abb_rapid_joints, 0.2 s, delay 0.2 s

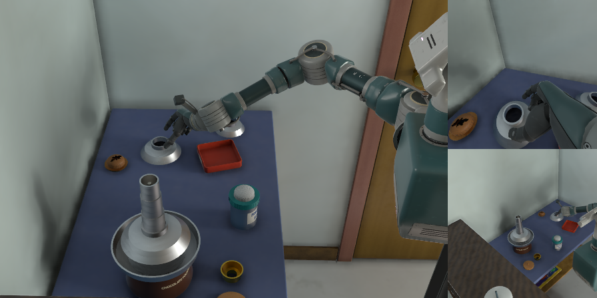R joints 89 47 -109 81 -145 62 -32, 730 -312 62, 62 17 -77, 27 -96 0, 48, tips 15 4 125, 16 89 126, 6 44 74, -10 40 66, -21 39 60. Torso joints 623. Base. Camera 322 929 1051, 14 -77 -63, -98 -19 0
MoveAbsJ [88.6,46.5,-108.8,81.2,-145.3,61.5,-31.9], vmax, fine, tool0;
g_MoveTo 47.9;
Set_thumb [15.4,3.7,124.6];
Set_index [15.5,89.4,125.8];
Set_middle [6.5,43.9,73.9];
Set_ring [-10.0,39.8,66.2];
Set_little [-21.5,38.7,59.6];
Set_torso [622.7];
Set_base [0.0,0.0,0.0];

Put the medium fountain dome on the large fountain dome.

MoveAbsJ [86.3,43.1,-108.7,75.8,-145.8,59.2,-31.4], vmax, fine, tool0;
Set_thumb [15.4,3.8,124.6];
Set_index [15.6,89.6,125.8];
Set_middle [6.5,43.9,74.0];
Set_ring [-10.0,39.8,66.4];
Set_little [-20.8,38.8,59.0];
Set_base [0.2,0.1,0.0];
